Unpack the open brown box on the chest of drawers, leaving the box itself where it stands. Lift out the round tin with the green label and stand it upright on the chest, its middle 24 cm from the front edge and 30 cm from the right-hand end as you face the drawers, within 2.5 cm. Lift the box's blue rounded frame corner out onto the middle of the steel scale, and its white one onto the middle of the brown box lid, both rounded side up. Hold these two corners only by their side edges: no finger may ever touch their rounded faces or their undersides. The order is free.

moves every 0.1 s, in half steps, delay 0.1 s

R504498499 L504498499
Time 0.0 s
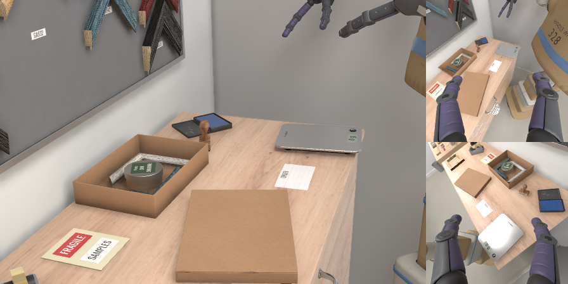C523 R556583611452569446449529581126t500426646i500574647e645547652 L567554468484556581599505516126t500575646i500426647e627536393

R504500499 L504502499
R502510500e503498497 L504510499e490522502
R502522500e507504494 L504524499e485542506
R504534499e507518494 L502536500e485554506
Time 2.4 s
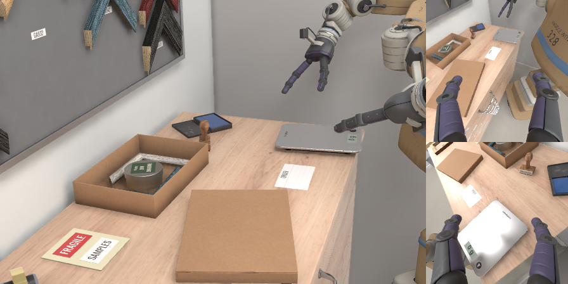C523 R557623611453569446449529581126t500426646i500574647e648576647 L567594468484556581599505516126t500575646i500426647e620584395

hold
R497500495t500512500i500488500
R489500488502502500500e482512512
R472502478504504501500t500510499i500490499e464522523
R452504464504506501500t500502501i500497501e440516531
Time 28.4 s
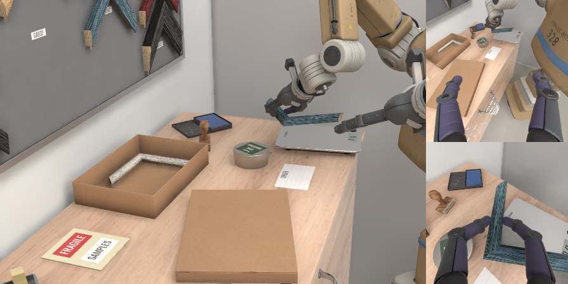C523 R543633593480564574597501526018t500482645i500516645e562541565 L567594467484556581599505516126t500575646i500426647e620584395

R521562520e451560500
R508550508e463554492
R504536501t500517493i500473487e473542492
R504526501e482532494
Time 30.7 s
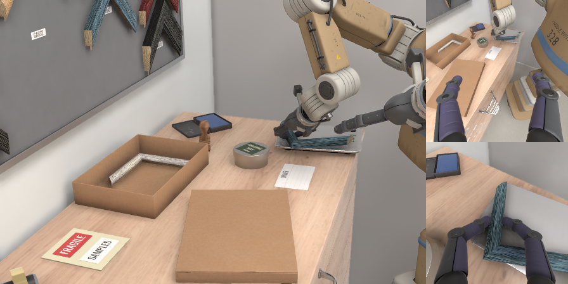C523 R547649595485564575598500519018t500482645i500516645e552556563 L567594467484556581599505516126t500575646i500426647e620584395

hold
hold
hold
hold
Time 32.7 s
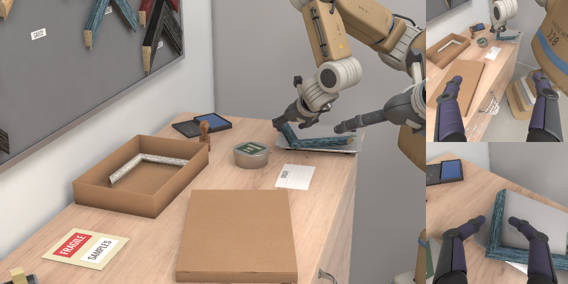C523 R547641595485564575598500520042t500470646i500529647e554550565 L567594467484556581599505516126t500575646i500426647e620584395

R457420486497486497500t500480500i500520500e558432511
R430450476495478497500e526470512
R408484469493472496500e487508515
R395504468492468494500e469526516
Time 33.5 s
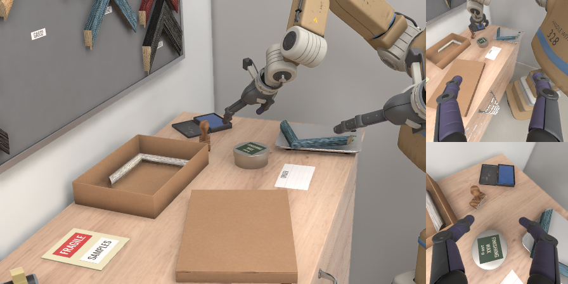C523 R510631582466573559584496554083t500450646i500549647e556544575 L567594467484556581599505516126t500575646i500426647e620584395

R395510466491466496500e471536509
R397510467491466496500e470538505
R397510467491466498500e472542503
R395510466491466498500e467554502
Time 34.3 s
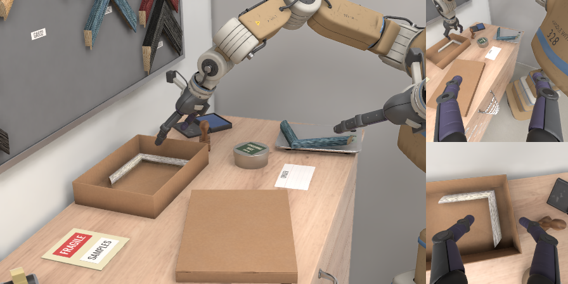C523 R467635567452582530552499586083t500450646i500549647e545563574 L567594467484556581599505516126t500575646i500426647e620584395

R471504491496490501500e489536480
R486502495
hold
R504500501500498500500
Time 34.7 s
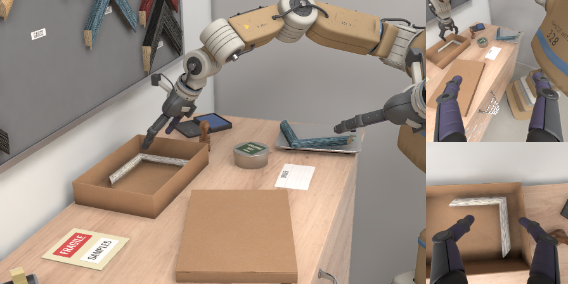C523 R462635565451583527548500588083t500450646i500549647e544567573 L567594467484556581599505516126t500575646i500426647e620584395

hold
hold
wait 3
R507498502
hold
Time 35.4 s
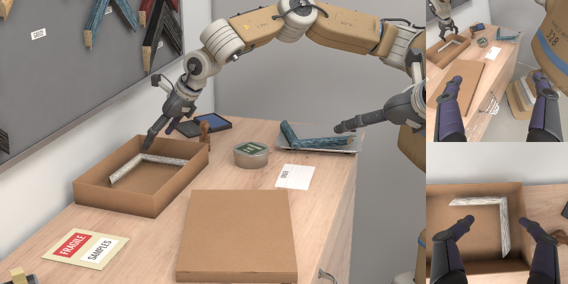C523 R463636565451583527547500588083t500450646i500549647e544567573 L567594467484556581599505516126t500575646i500426647e620584395

hold
hold
R499504504500500502500t500501500i500499500
R493512506501500506500
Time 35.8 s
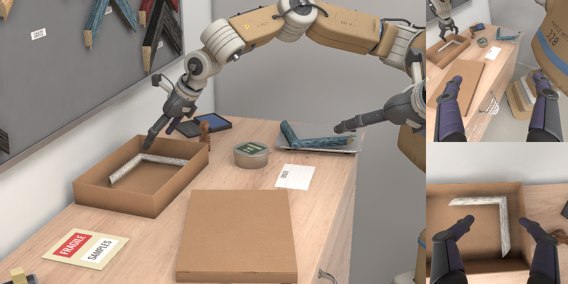C523 R462636565450583527547500588083t500450646i500549647e544567573 L567594467484556581599505516126t500575646i500426647e620584395

R488526509504502507500
R484540510504500507500e485554489
R486544510
R492544510500500502500
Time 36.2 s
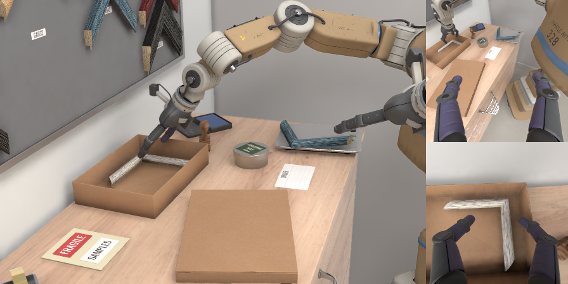C523 R459644567447580529547500588082t500450646i500549647e542575573 L567594467484556581599505516126t500575646i500426647e620584395

R499534504
R503528503
R505520503e496528493
R505516503e497530495
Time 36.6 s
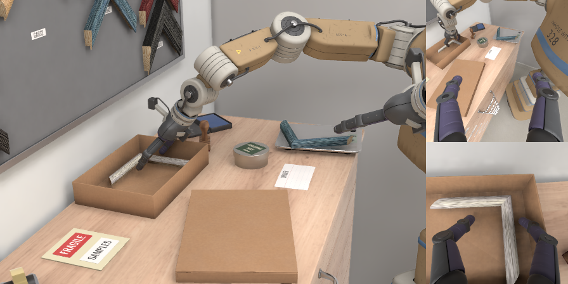C523 R458650568447580529547500588082t500450646i500549647e541579573 L567594467484556581599505516126t500575646i500426647e620584395

R505508503
hold
hold
hold
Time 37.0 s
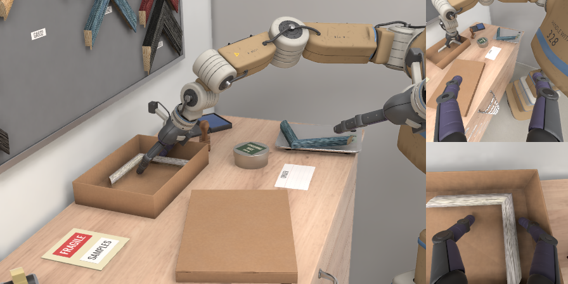C523 R458652568447580529547500588081t500450646i500548647e541582573 L567594467484556581599505516126t500575646i500426647e620584395

Rt500503500i500498500
Rt500505500i500492500
Rt500502500i500498500
Rt500506500i500489500
Rt500501500i500499500
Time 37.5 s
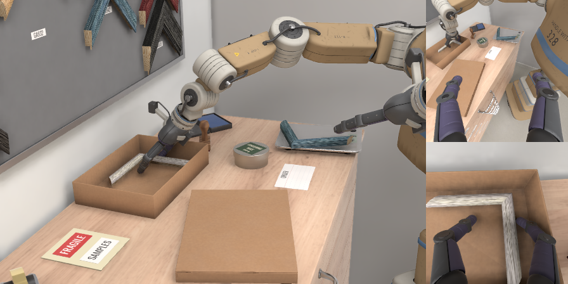C523 R458652568447580529547500588071t500455646i500543647e541582573 L567594467484556581599505516126t500575646i500426647e620584395

Rt500497500
R505498503t500504499i500492499
R505498505t500512498i500482497
Rt500505500i500497500
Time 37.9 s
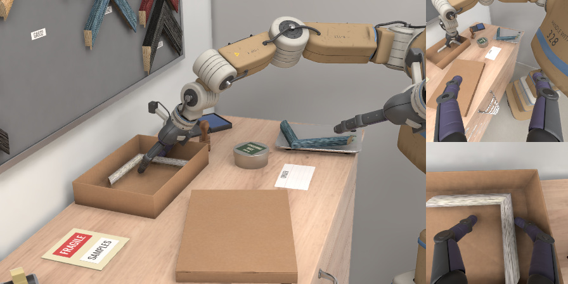C523 R458652568447580529547500588063t500457646i500538646e541582573 L567594467484556581599505516126t500575646i500426647e620584395

R505496505t500501501i500504501
Rt500501501i500505501
R507496504
R507498504t500505500i500496500
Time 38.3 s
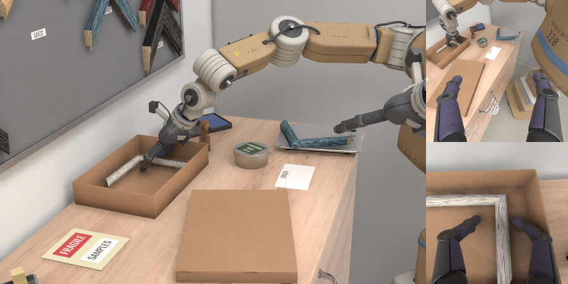C523 R458652568447580529547500588056t500463646i500536646e541581574 L567594467484556581599505516126t500575646i500426647e620584395

R505498505t500505499i500492499
R505498505t500505500i500496500
Rt500504499i500496499
R505496503t500510498i500488497
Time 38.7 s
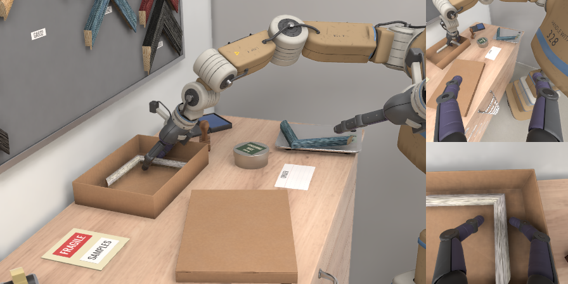C523 R458652569447580529547500588044t500469646i500530646e540581575 L567594467484556581599505516126t500575646i500426647e620584395

R505496505t500502500i500497500
Rt500507499i500490499
Rt500512497i500483496
R505498503t500519494i500475491
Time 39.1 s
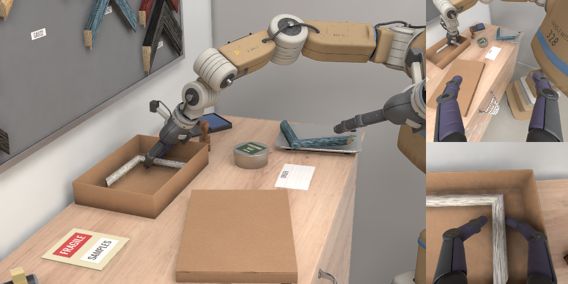C523 R458652569447580529547500588029t500476645i500522645e540581576 L567594467484556581599505516126t500575646i500426647e620584395

Rt500512496i500483494
Rt500515495i500481492
hold
Rt500516494i500479491
Rt500516494i500478491
R505498503
hold
R505492503
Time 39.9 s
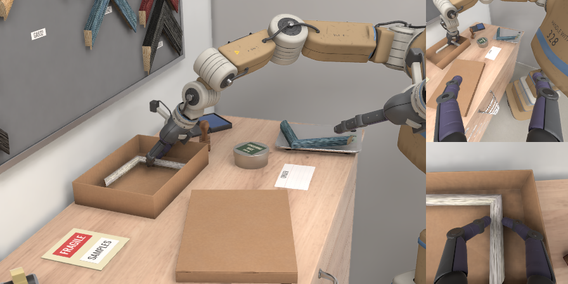C523 R458652569447580529547500588018t500481644i500516644e540581576 L567594467484556581599505516126t500575646i500426647e620584395

R505484503
R505470503t500517494i500478491
R504456501
R508436498t500516494i500477490
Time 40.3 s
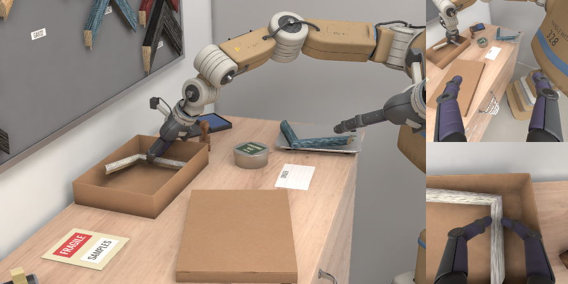C523 R459649570447580529547500588014t500484644i500514644e541579576 L567594467484556581599505516126t500575646i500426647e620584395

R516418496i500476488e505470495
R532422488t500510496i500485493e507464502
R551444479t500511496
R546468478t500496505i500506506
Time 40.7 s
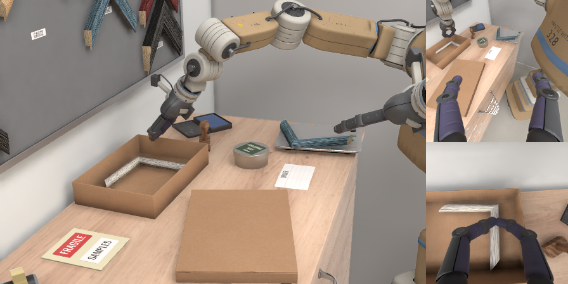C523 R463633567446580528547500588000t500493642i500504641e543569579 L567594467484556581599505516126t500575646i500426647e620584395

R525488492t500497504i500505505
Rt500499503i500502504
Rt500504500i500498501
Rt500501500i500501500
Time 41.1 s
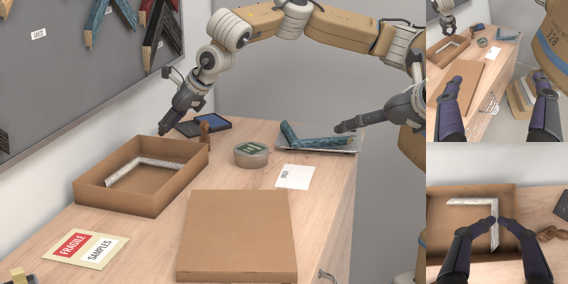C523 R467631565446579528547500588002t500490646i500508646e543567580 L567594467484556581599505516126t500575646i500426647e620584395

R502498501t500485500i500516500
R500502502500498500500t500477500i500523500
R500506502i500519500
R500506502500498500500
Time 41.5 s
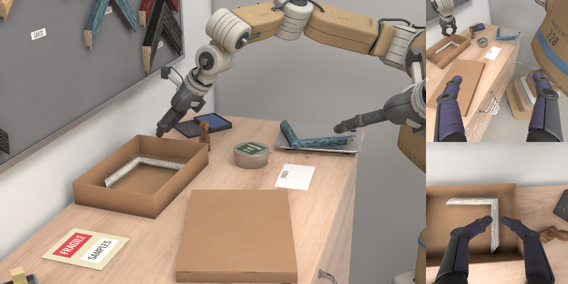C523 R467631565447580528547500588032t500474646i500523647e543568580 L567594467484556581599505516126t500575646i500426647e620584395

R499504502
R499504502500498500500
R500506500
R500506500500498500500
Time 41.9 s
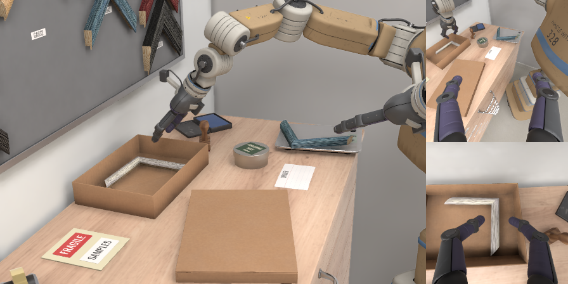C523 R466633565446580528546500589044t500469646i500530647e543569580 L567594467484556581599505516126t500575646i500426647e620584395

R500506502500496500500
R499506502
R499506502
R500504502500498500500
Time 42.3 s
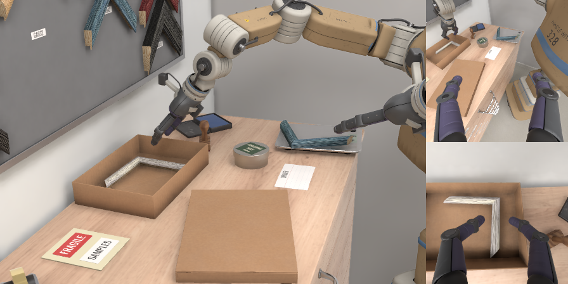C523 R465635565446580527544500590044t500469646i500530647e542570580 L567594467484556581599505516126t500575646i500426647e620584395

R502502501
hold
hold
R497502503i500501500
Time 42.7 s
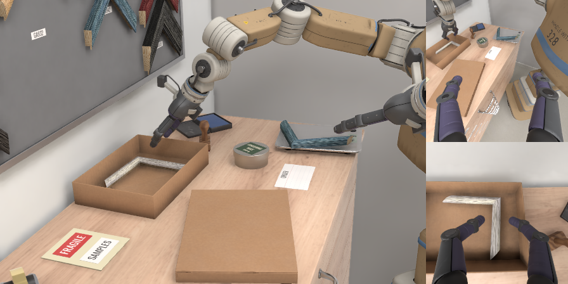C523 R464636565446580526543499590044t500469646i500530647e542570581 L567594467484556581599505516126t500575646i500426647e620584395

R489510507
R479524513
R473536517
R479544513
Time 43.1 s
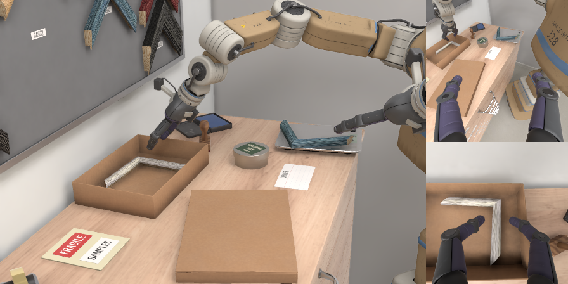C523 R461640567446580526543499590045t500469646i500531647e541575578 L567594467484556581599505516126t500575646i500426647e620584395

R488544509
R497536505
R502528501
R504522501
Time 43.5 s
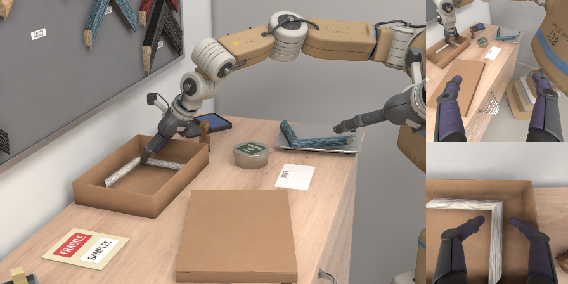C523 R457649568446580527543499590045t500469646i500531647e540580577 L567594467484556581599505516126t500575646i500426647e620584395

R505518503
hold
R504500501
hold
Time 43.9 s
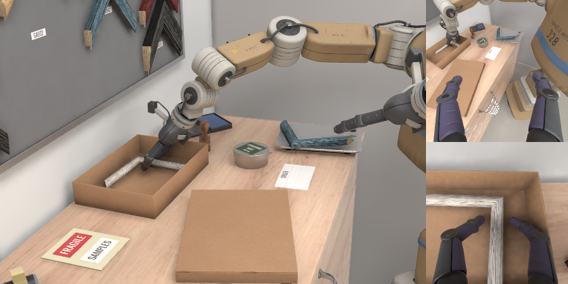C523 R457652568446580526543500590045t500469646i500531647e540582577 L567594467484556581599505516126t500575646i500426647e620584395

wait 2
R505496503i500499500
Rt500507499i500489498
Rt500515496i500479494
R504496501t500520494i500472490
Rt500498501i500503502
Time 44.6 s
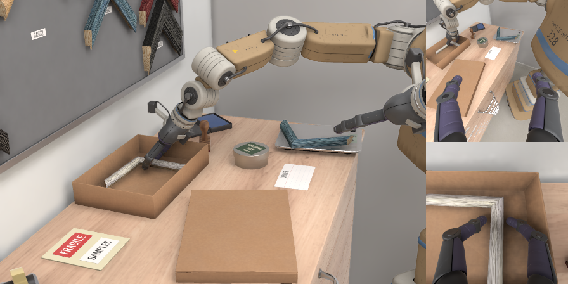C523 R457652568446580526543500590021t500479644i500517643e540582577 L567594467484556581599505516126t500575646i500426647e620584395

Rt500493503i500511504
Rt500496502i500505503
Rt500504499i500494499
Rt500512497i500483495
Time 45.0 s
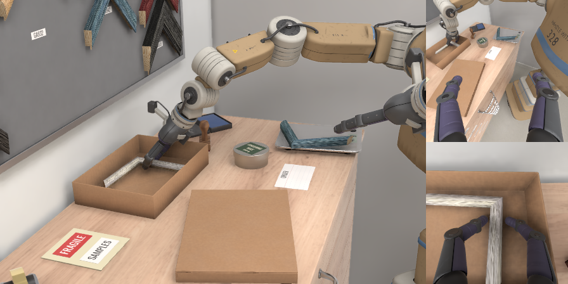C523 R457652568446580526543499590031t500475646i500523646e540582577 L567594467484556581599505516126t500575646i500426647e620584395

Rt500503499i500496499
Rt500497502i500506502
Ri500508502
hold
